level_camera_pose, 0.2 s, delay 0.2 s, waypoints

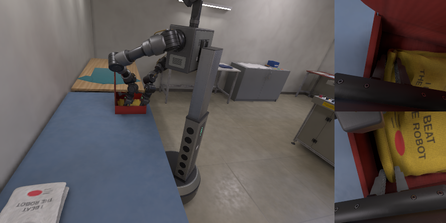R -158 686 1305, -36 93 -4, -24 -5 97, 21. L -289 687 1271, -36 93 -3, -23 -5 97, 21. Base. Camera 714, 6 46 88, 99 -12 0
R461672576464593496476495597021 L428672568464593497477495597021 B500500500

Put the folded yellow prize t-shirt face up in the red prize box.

L428672568464593496476495597021
